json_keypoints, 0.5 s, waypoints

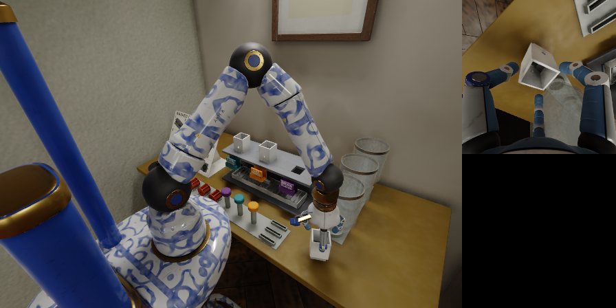R 360 -290 105, 16 -2 -99, 92 37 14, 75, tips 0 -45 146, 40 23 147, -40 23 147. Base. Camera -167 -394 716, 65 55 -52, 60 -79 -8
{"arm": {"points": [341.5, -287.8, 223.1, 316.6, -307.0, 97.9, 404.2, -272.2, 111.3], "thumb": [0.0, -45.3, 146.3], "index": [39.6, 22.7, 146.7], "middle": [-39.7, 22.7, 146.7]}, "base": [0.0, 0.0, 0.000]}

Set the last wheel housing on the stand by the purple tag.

{"arm": {"points": [341.6, -287.2, 202.0, 324.5, -303.2, 77.9, 396.7, -274.9, 89.0], "thumb": [0.0, -36.5, 146.3], "index": [32.9, 18.5, 146.7], "middle": [-31.1, 17.9, 146.8]}, "base": [-0.1, -0.1, 0.000]}
